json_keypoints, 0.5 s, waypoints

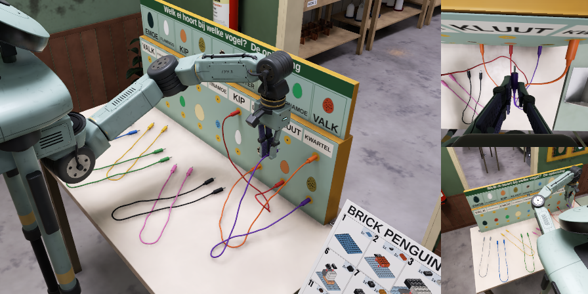R 661 -326 224, 1 -1 -100, 3 -100 1, 11. Base. Camera -58 -990 922, 52 63 -58, 77 -64 0
{"arm": {"points": [659.9, -324.8, 343.8, 660.1, -310.1, 223.7, 661.1, -341.3, 223.9]}, "base": [0.0, 0.0, 0.000]}

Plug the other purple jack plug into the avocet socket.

{"arm": {"points": [692.8, -311.9, 344.8, 694.0, -302.2, 224.8, 694.4, -322.2, 224.9]}, "base": [0.2, 0.0, 0.000]}
